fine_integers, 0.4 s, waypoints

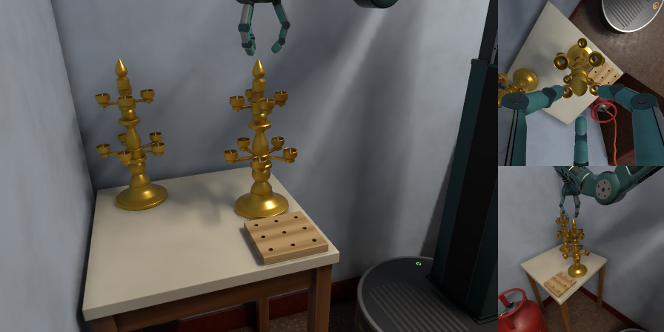R 608 -60 1140, 1 1 -100, -18 98 1, 54, tips 0 -36 152, 31 18 152, -31 18 152. Base. Camera 893 815 1252, -25 -88 -41, -96 29 -3
60780,-6001,114017,-2787,31222,118,5431,0,-3552,15218,3058,1766,15241,-3077,1777,15250,0,0,0

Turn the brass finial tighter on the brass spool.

56561,-2932,116001,-8613,30215,768,5450,0,-3525,15224,3067,1809,15243,-3077,1772,15247,3,-1,0
